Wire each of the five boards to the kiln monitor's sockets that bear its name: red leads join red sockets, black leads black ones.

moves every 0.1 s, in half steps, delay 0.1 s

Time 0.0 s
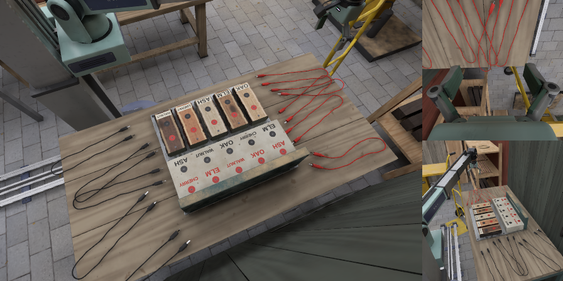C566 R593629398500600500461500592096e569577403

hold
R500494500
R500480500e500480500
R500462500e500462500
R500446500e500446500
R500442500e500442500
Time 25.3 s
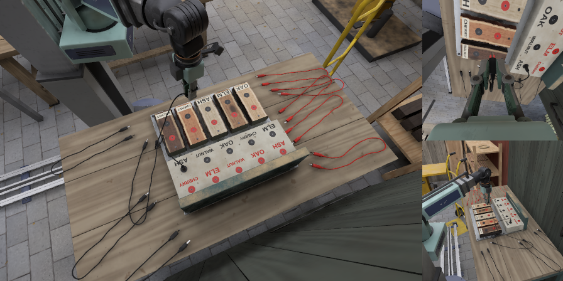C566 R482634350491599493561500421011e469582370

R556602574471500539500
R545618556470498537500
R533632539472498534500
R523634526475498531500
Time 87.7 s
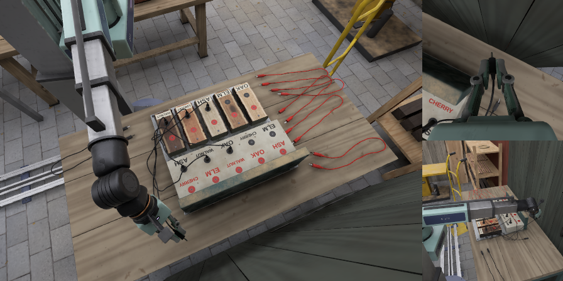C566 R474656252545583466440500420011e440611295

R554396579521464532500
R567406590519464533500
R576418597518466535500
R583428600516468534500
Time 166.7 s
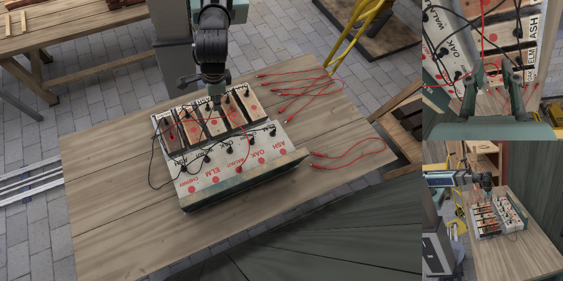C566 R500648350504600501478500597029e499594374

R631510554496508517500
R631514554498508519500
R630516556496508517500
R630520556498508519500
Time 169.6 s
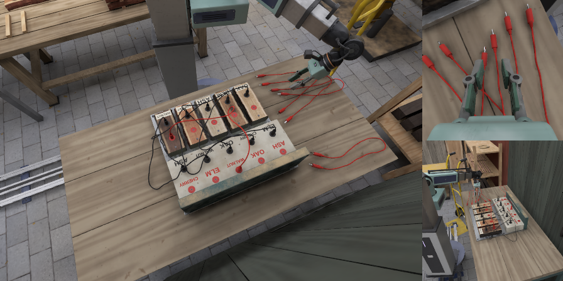C566 R581682396437578499498500600029e598631412

R438534504499500517500
R445542505500500516500
R456542503501500511500
R470536502
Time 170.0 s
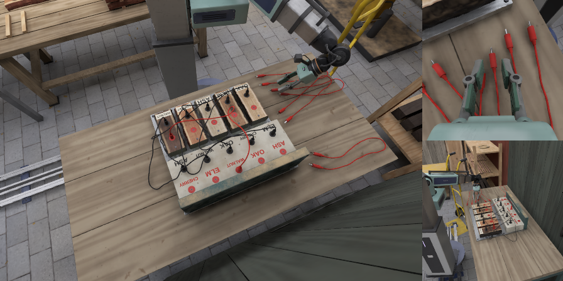C566 R572686397431573499498500600029e592638413

R484524500
hold
hold
R500502500
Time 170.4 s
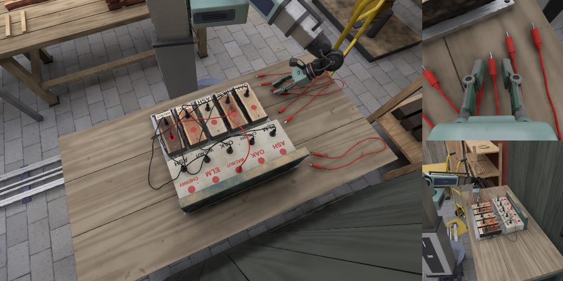C566 R568691397429571499498500600030e590643413

hold
hold
hold
R500500500500500500470
hold
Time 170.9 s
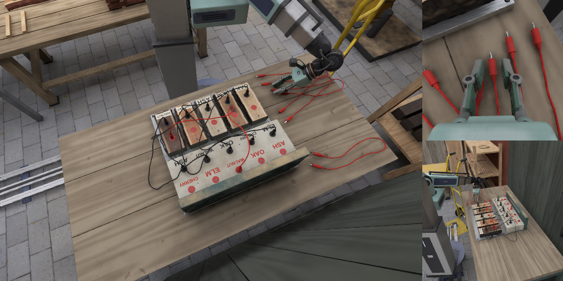C566 R568691397429571499498500600030e590643413

hold
hold
hold
hold
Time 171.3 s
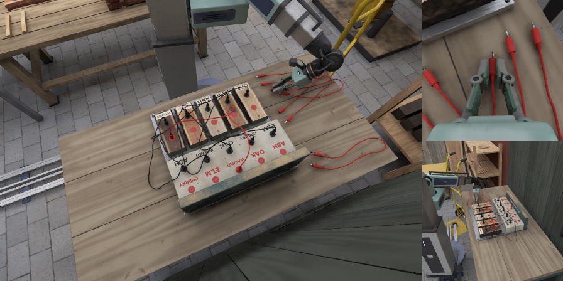C566 R568691397429571499498500600012e590643413

R500494497498502496500
R499482494499506489500
R498464483499512479500
R498448468498518468500
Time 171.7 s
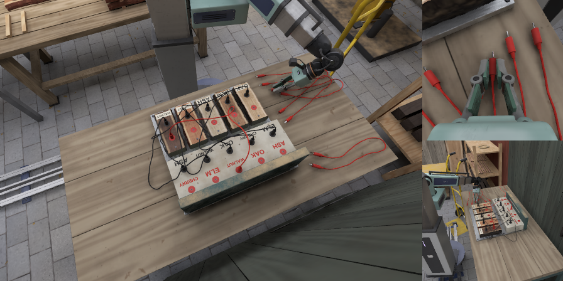C566 R568691396430571499499500600011e589641412

R497436449497522459500
R497430433495524455500
R499428422494524457500
R499428412492524455500
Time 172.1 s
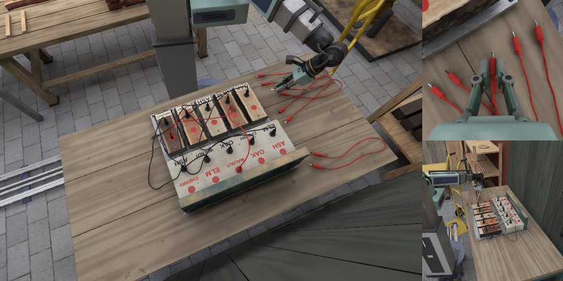C566 R568681390447585506511500599011e581628404

R500430405491524457500
R497430398488524457500
R496430394487524456500
R494428390485524457500
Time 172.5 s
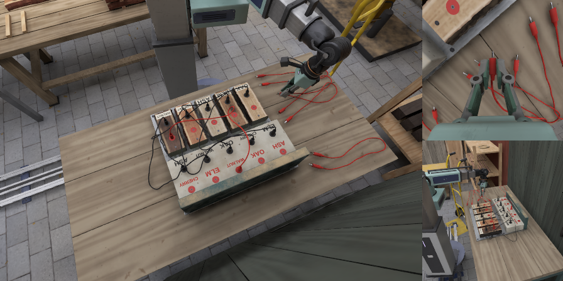C566 R568671377467594508522500597011e571614391

R491424390483524458500
R489422389483526458500
R486418386481526459500
R483418387480526461500
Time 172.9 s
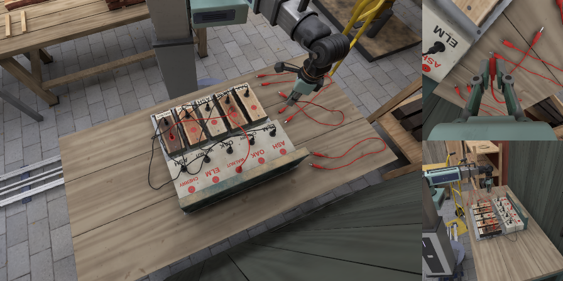C566 R567658357495600502537500593011e559602378

R481420390479526460500
R478424393477526461500
R476432399474528462500
R477446404475528464500
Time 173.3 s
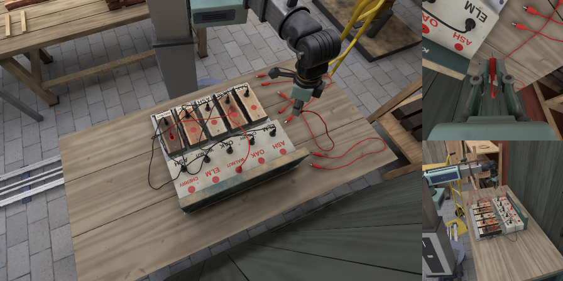C566 R565645339516598491550500587011e547591368

R476468414472528465500
R476496427471528466500
R480530442471528466500
R483566458469528468500
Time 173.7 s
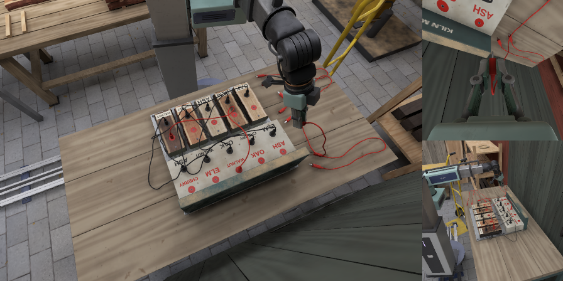C566 R561638325533591474563500578011e536590364

R484598475470528471500
R487624487472526475500
R491624498475522480500
R493604505481516485500
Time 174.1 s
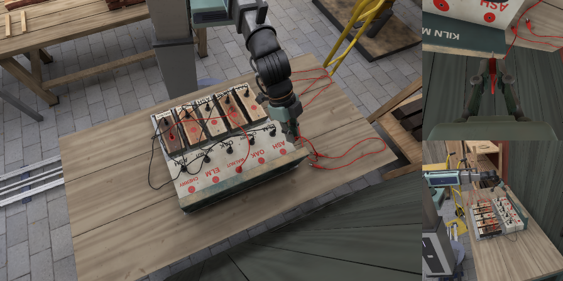C566 R559649319542580456573500569011e530607369

R495572506486510492500
R496540505
R499518502498502499500
hold
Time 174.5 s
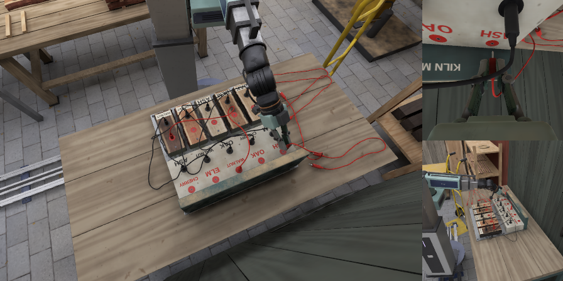C566 R558665319544571444579500562011e528621375

hold
hold
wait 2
R500508500
R502514501
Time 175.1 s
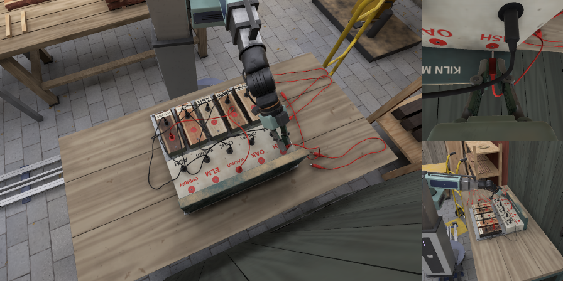C566 R558666319544571444579500562011e528622375

R502524501
R502530501
R500536500
R500540500
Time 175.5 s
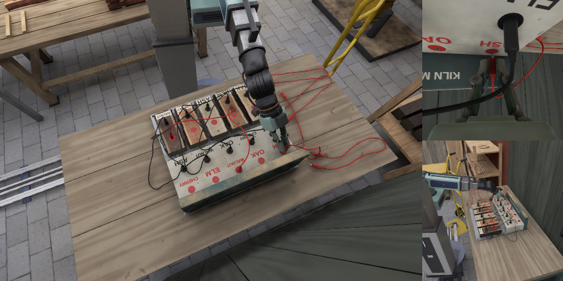C566 R558669319544570444579500561011e528624375

R500532500
hold
R501512498
R501500498
